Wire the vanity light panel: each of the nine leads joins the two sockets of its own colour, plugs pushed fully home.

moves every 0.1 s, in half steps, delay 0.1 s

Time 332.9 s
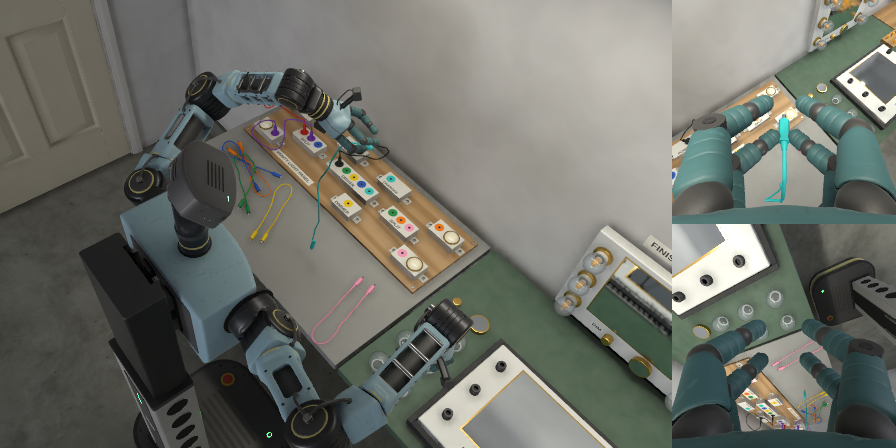C552 R566802394496599513404500472031t519476631i519524631m481524631r481476631e510756337 L536752508576564504506499400019t519518631i519483631m481489629r481512629e442758543

L502464504500490504500
L498480502500494502500
L498492502
hold
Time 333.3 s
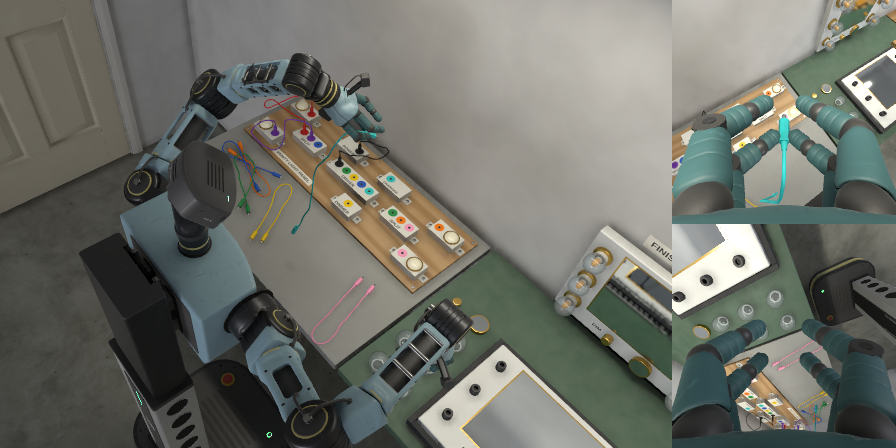C552 R566802394496599513404500472031t519476631i519524631m481524631r481476631e511756337 L537744508573568509512500401019t519518631i519483631m481489629r481512629e445752537

hold
hold
hold
hold
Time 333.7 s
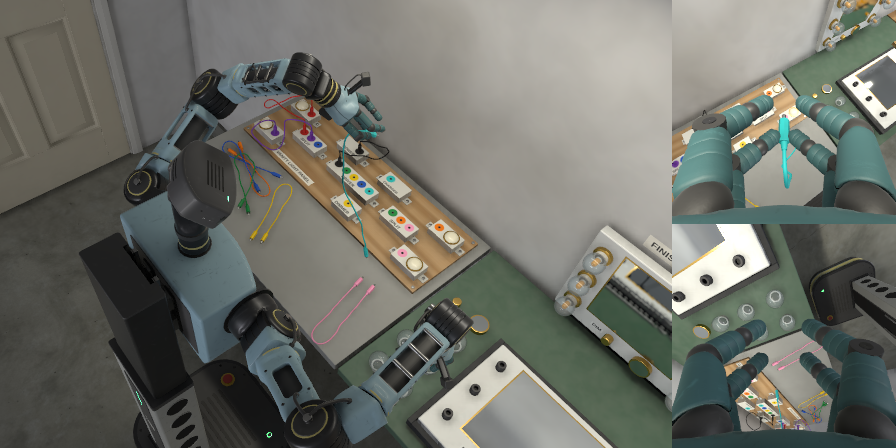C552 R566802394496599513404500472031t519476631i519524631m481524631r481476631e511756337 L537744508573568509513500401019t519518631i519483631m481489629r481512629e445752537

hold
hold
hold
hold
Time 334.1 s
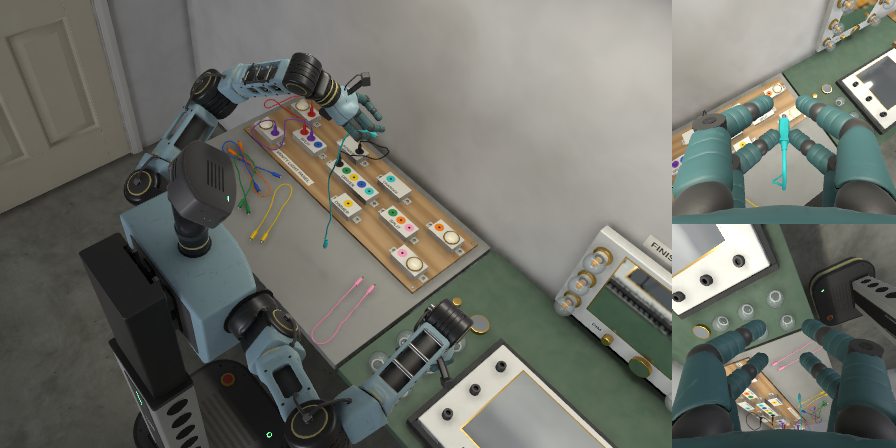C552 R566802394496599513404500472031t519476631i519524631m481524631r481476631e511756337 L537744508573568509513500401019t519518631i519483631m481489629r481512629e445752537

hold
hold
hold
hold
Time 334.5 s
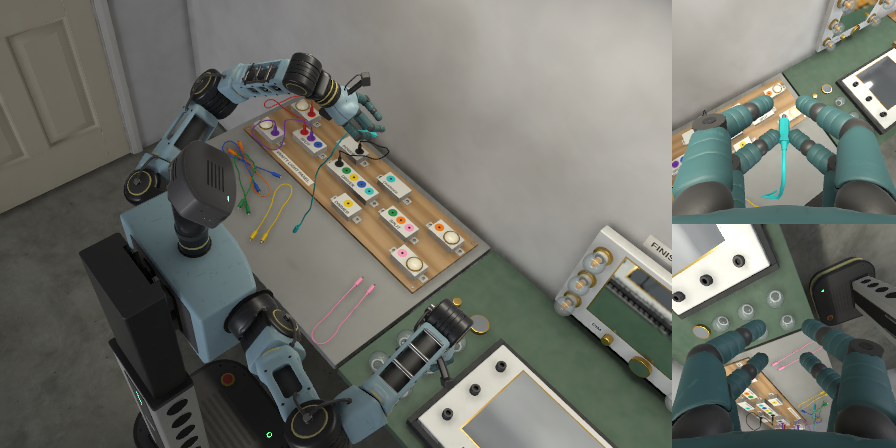C552 R566802394496599513404500472031t519476631i519524631m481524631r481476631e511756337 L537744508573568509513500401019t519518631i519483631m481489629r481512629e445752537

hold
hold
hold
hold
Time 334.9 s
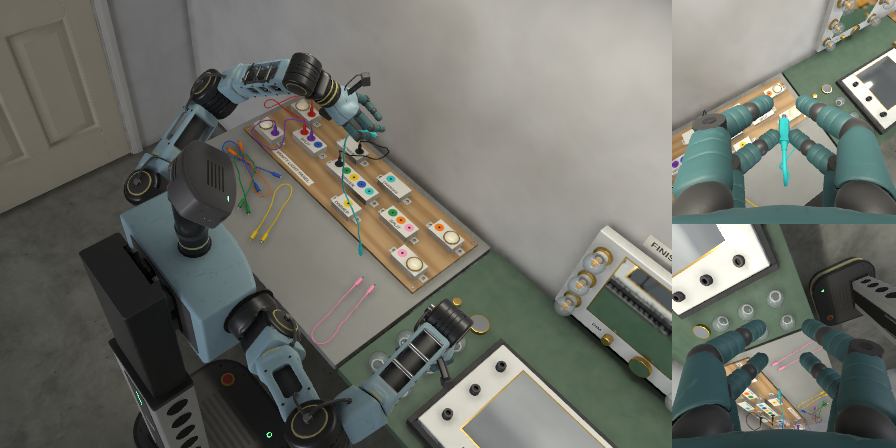C552 R566802394496599513404500472031t519476631i519524631m481524631r481476631e511756337 L537744508573568509513500401019t519518631i519483631m481489629r481512629e445752537

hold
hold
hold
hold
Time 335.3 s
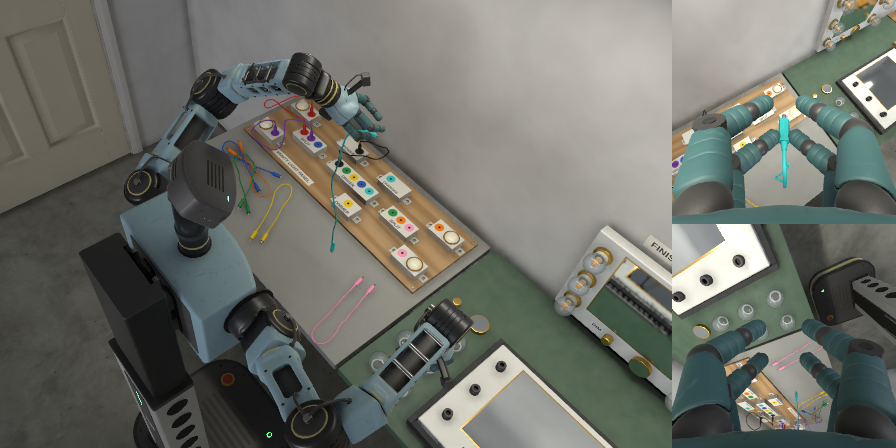C552 R566802394496599513404500472031t519476631i519524631m481524631r481476631e511756337 L537744508573568509513500401019t519518631i519483631m481489629r481512629e445752537

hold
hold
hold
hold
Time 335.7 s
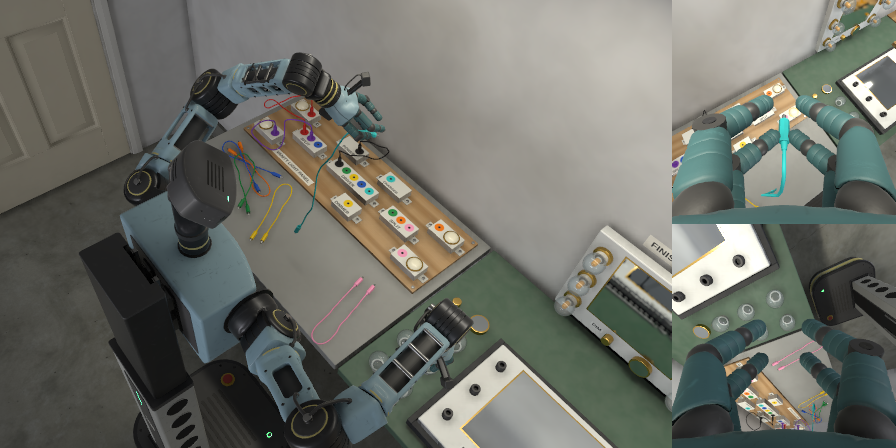C552 R566802394496599513404500472031t519476631i519524631m481524631r481476631e511756337 L537744508573568509513500401019t519518631i519483631m481489629r481512629e445752537

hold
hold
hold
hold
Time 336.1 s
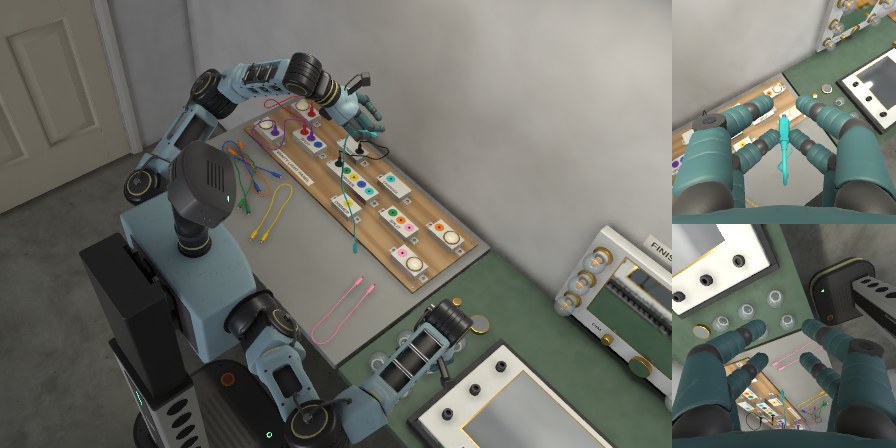C552 R566802394496599513404500472031t519476631i519524631m481524631r481476631e511756337 L537744508573568509513500401019t519518631i519483631m481489629r481512629e445752537

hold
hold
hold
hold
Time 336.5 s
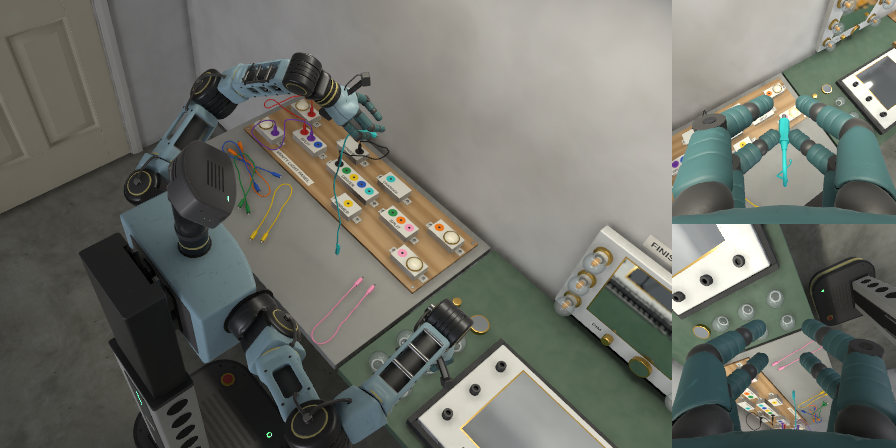C552 R566802394496599513404500472031t519476631i519524631m481524631r481476631e511756337 L537744508573568509513500401019t519518631i519483631m481489629r481512629e445752537

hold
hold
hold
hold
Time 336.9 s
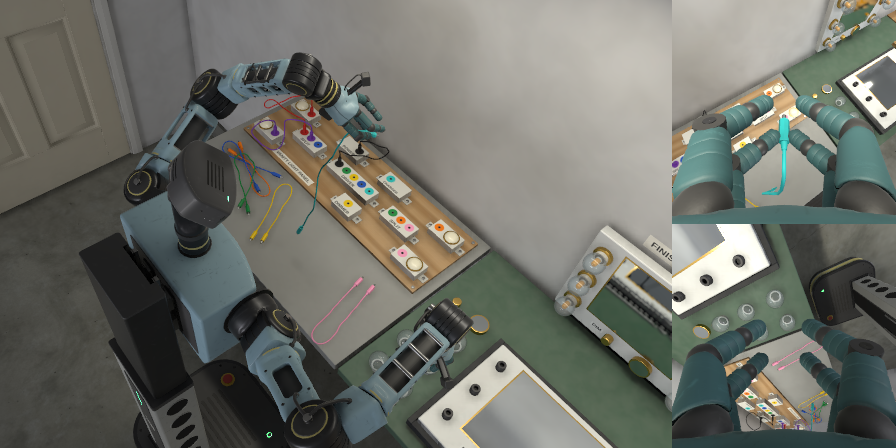C552 R566802394496599513404500472031t519476631i519524631m481524631r481476631e511756337 L537744508573568509513500401019t519518631i519483631m481489629r481512629e445752537

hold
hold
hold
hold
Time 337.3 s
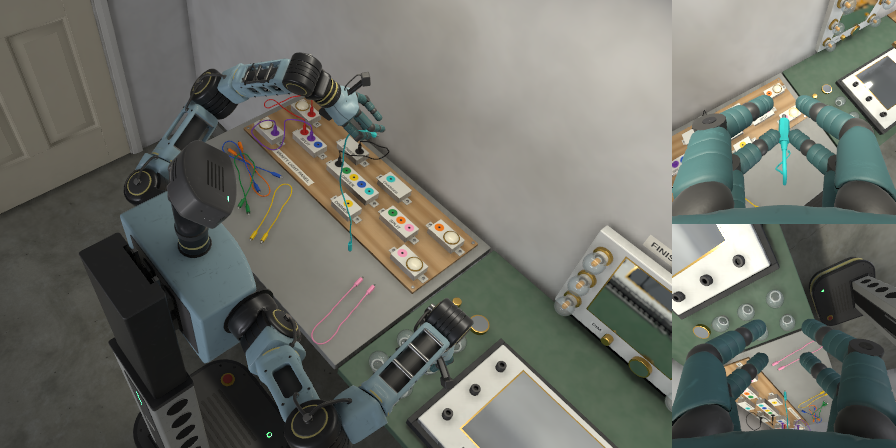C552 R566802394496599513404500472031t519476631i519524631m481524631r481476631e511756337 L537744508573568509513500401019t519518631i519483631m481489629r481512629e445752537

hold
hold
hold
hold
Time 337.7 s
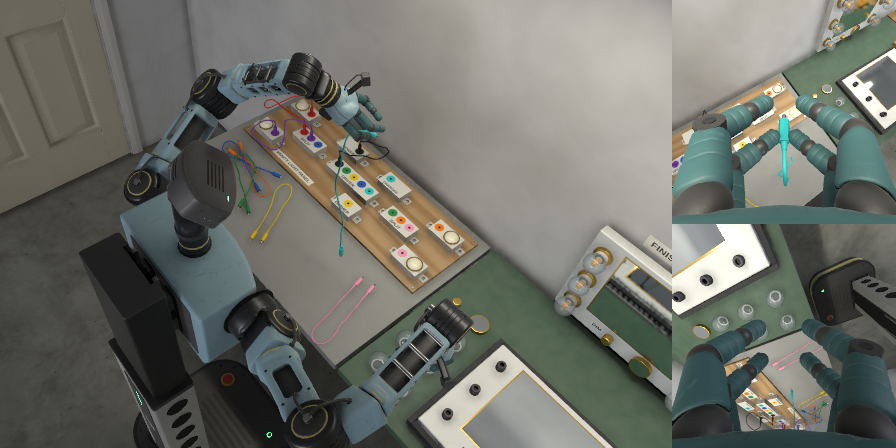C552 R566802394496599513404500472031t519476631i519524631m481524631r481476631e511756337 L537744508573568509513500401019t519518631i519483631m481489629r481512629e445752537

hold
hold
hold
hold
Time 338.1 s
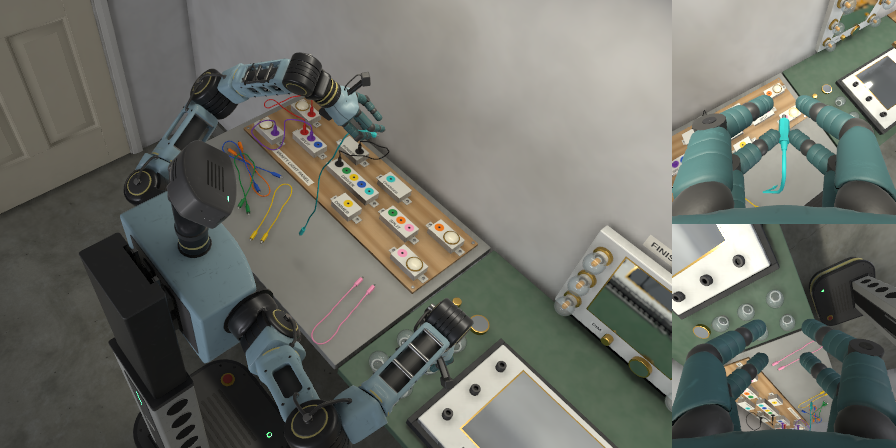C552 R566802394496599513404500472031t519476631i519524631m481524631r481476631e511756337 L537744508573568509513500401019t519518631i519483631m481489629r481512629e445752537

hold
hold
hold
B500501499
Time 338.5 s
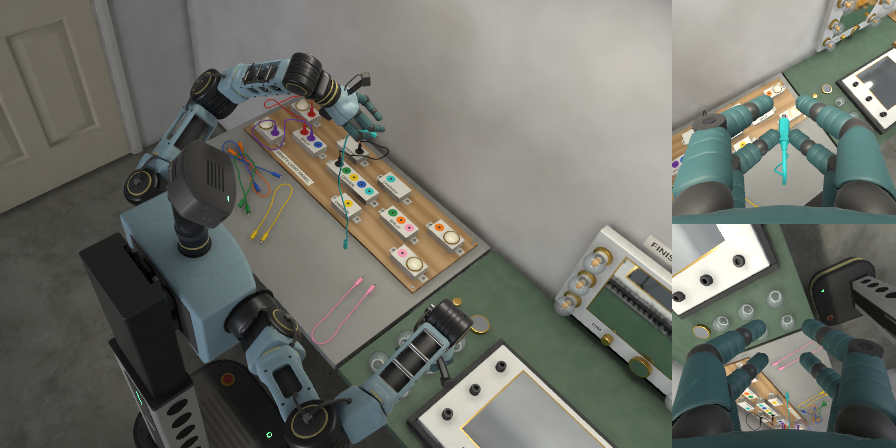C552 R566802394496599513404500472031t519476631i519524631m481524631r481476631e511756337 L537744508573568509513500401019t519518631i519483631m481489629r481512629e445752537

B501505491
B503513478
B506522463
B509530450
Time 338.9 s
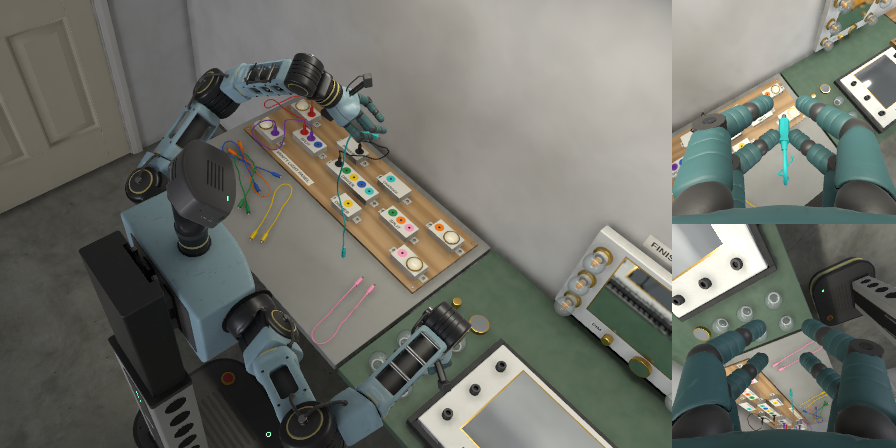C552 R563802391496599513403500477031t519476631i519524631m481524631r481476631e503756337 L539744506573568506508500400019t519518631i519483631m481489629r481512629e449752541

B511536439
B512540431
B513542427
B514543426
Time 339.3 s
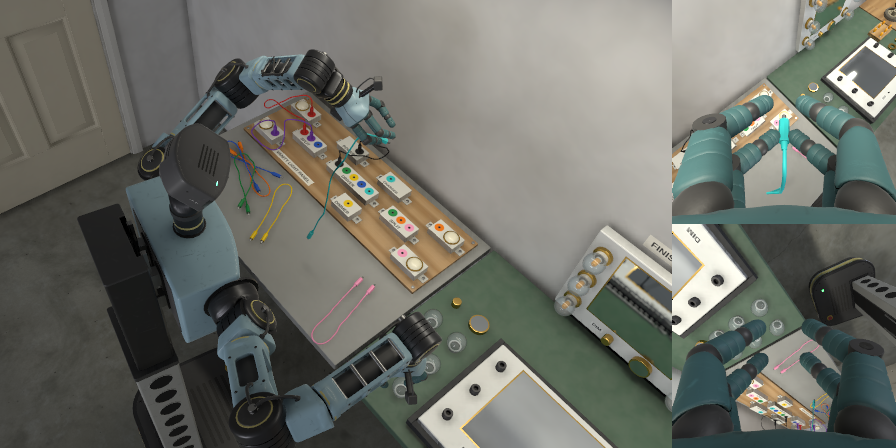C552 R548801385499599513400500495031t519476631i519524631m481524631r481476631e478756342 L546744503573568492490499401019t519518631i519483631m481489629r481512629e465752552

B513542428
B512539433
B510534442
B508527453
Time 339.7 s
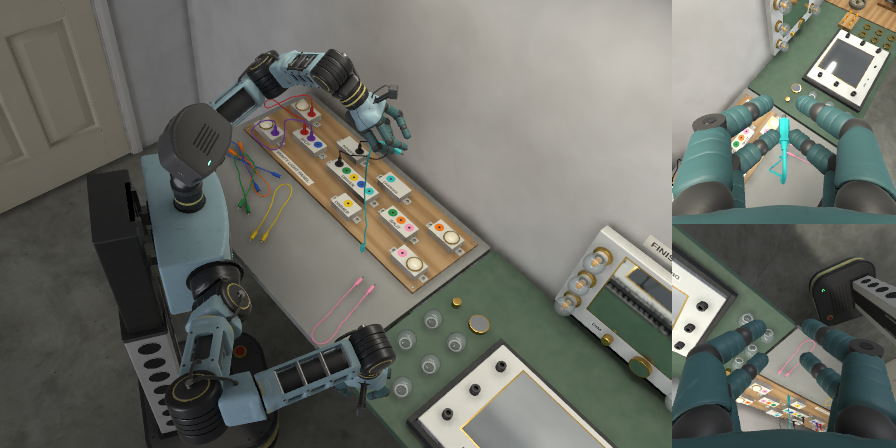C552 R532802380502599513401500513031t519476631i519524631m481524631r481476631e458756350 L552744496570568479472500404019t519518631i519483631m481489629r481512629e479752559

B506520466
B503511480
hold
hold
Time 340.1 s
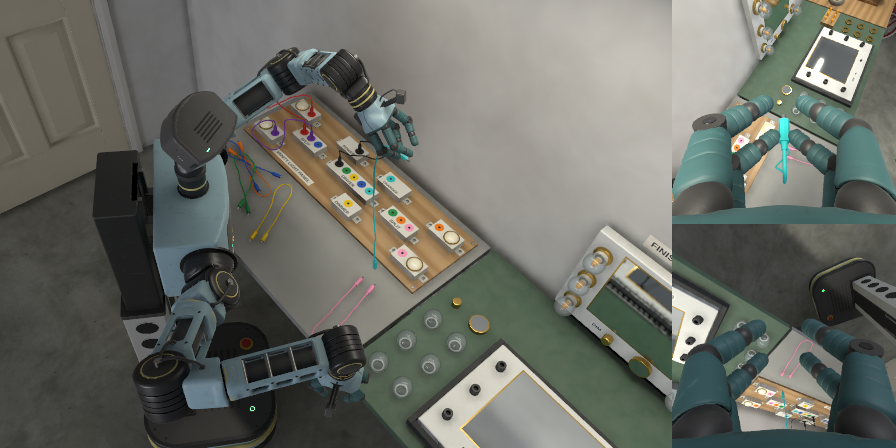C552 R522801379503599513403500524031t519476631i519524631m481524631r481476631e445756356 L555744492568568471461499408019t519518631i519483631m481489629r481512629e489752562

hold
hold
hold
hold
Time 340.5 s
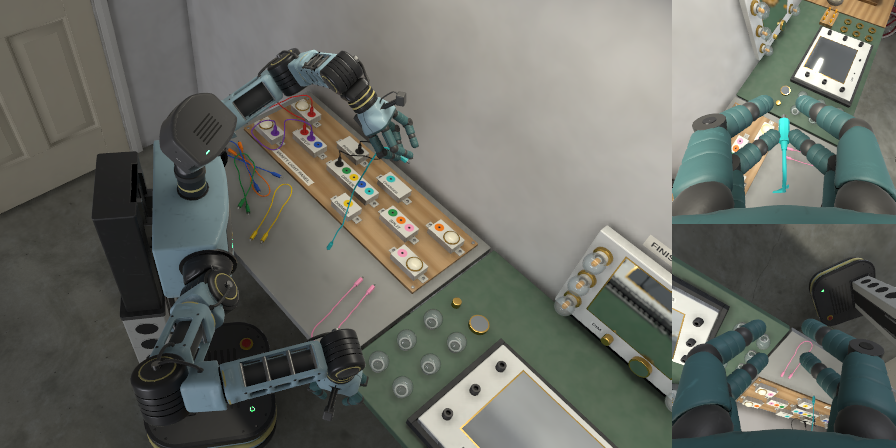C552 R522802378503599513403500524031t519476631i519524631m481524631r481476631e446756356 L554744491568568472462500408019t519518631i519483631m481489629r481512629e489752562

hold
hold
hold
hold
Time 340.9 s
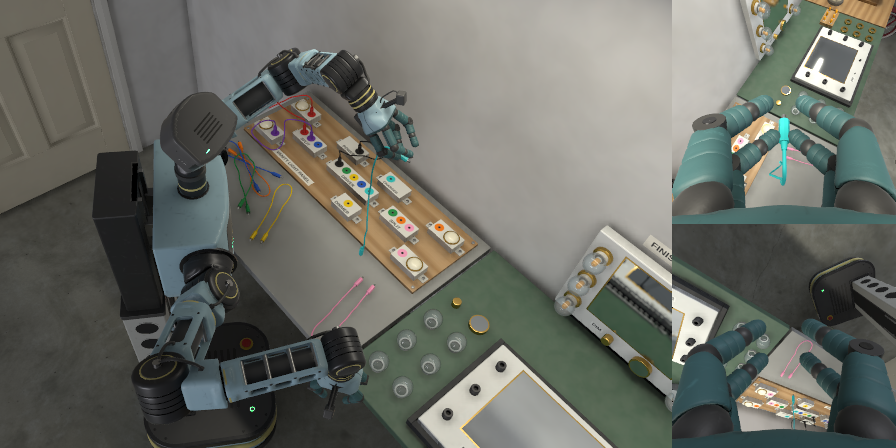C552 R522802378503599513403500524031t519476631i519524631m481524631r481476631e446756356 L554744491568568472462500408019t519518631i519483631m481489629r481512629e489752562

L490500506500496498500
L480502510498492496500
L460506514498486494500
L444512517496480492500
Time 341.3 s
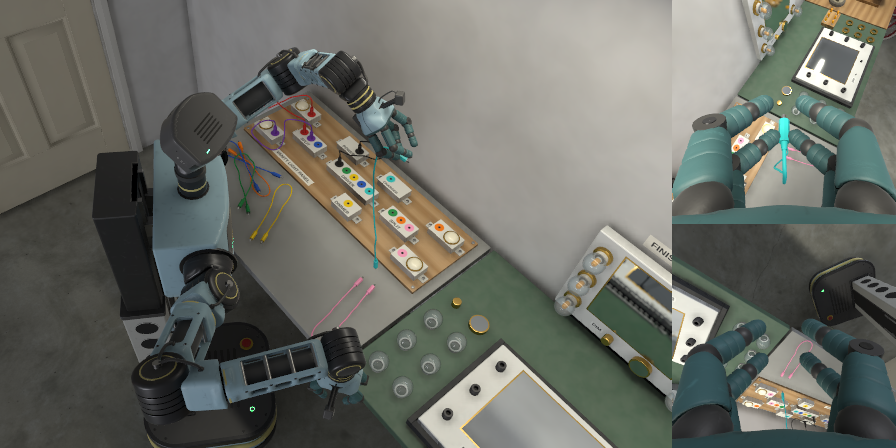C552 R522802378503599513403500524031t519476631i519524631m481524631r481476631e446756356 L553745492570567473464500407019t519518631i519483631m481489629r481512629e488752564

L436534523498474494500
L438560527500472498500
L452588533502476506500
L464604538502480514500e490530536
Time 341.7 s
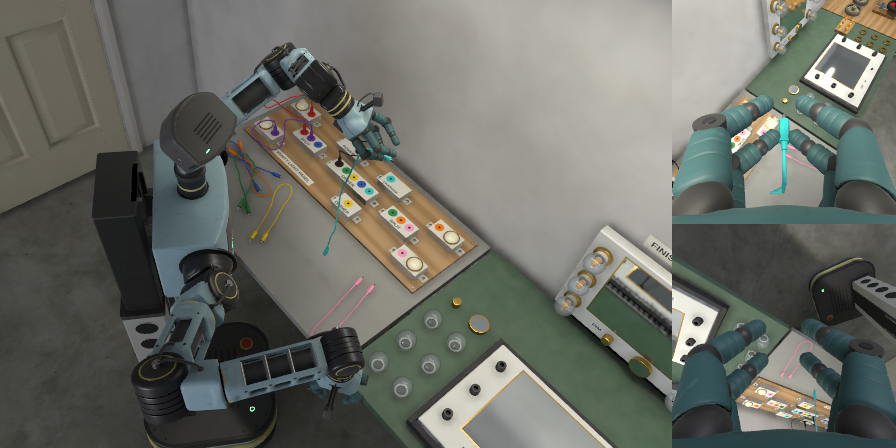C552 R522802378503599513403500524031t519476631i519524631m481524631r481476631e446756356 L543751496575564483478500402019t519518631i519483631m481489629r481512629e485755571

L467604550502484520500e485534544
L457596562504486522500
L443582575504488520500
L433570583502490520500
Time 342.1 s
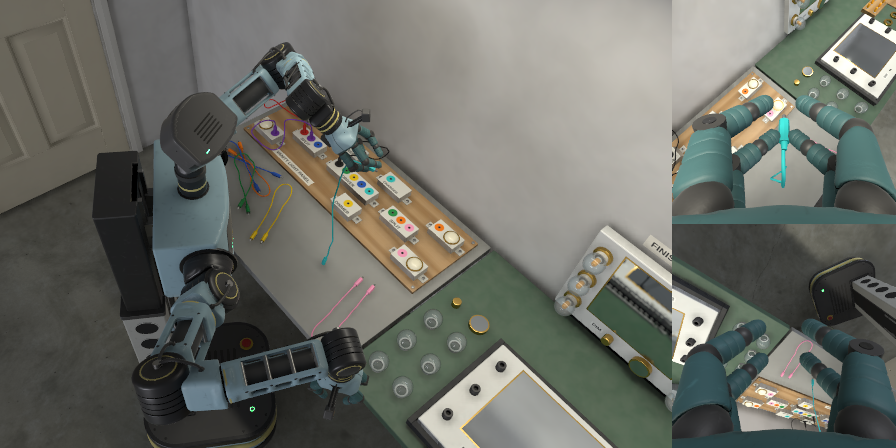C552 R522802378503599513403500524031t519476631i519524631m481524631r481476631e446756356 L538767503571570490487499401019t519518631i519483631m481489629r481512629e483759577

L427560587502492520500
L425554589502492520500
L423550589502492520500
L425550591502492520500
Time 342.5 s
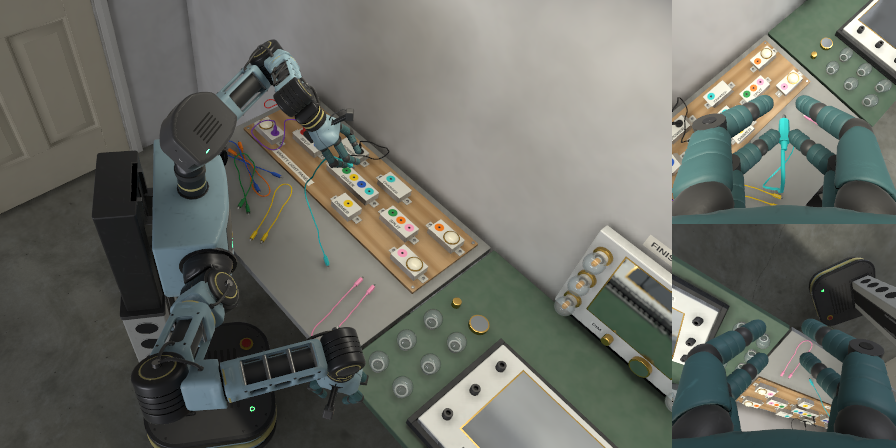C552 R522802378503599513403500524031t519476631i519524631m481524631r481476631e446756356 L526779517563577495492499400019t519518631i519483631m481489629r481512629e474766588

L429552593502492520500
L435556597502492522500
L449562599502492526500
L463568600500492530500
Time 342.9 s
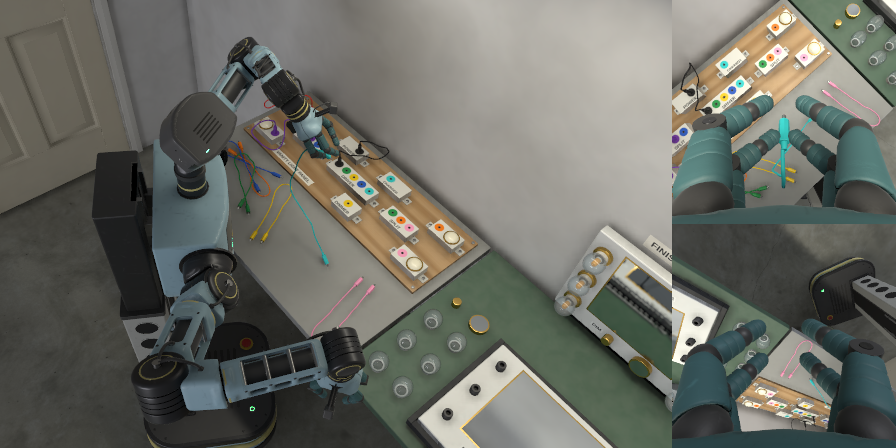C552 R522802378503599513403500524031t519476631i519524631m481524631r481476631e446756356 L514788533555584498497500400019t519518631i519483631m481489629r481512629e457773599

L483574600500492534500
L501578600500492536500
L521582596500492538500
L539586592500492540500
